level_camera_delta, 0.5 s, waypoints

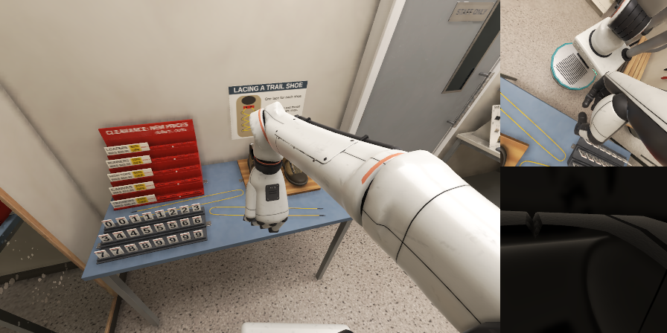R 41 489 394, -19 86 48, 18 51 -84, 4, tips 25 48 154, 25 85 157, 9 62 105, -14 57 94, -30 55 85. Base. Camera 757, 0 63 78, 100 0 0

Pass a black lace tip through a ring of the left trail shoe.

R501500501500500500499t500500499i500500500m500499499r500501500l500501500 B569360552
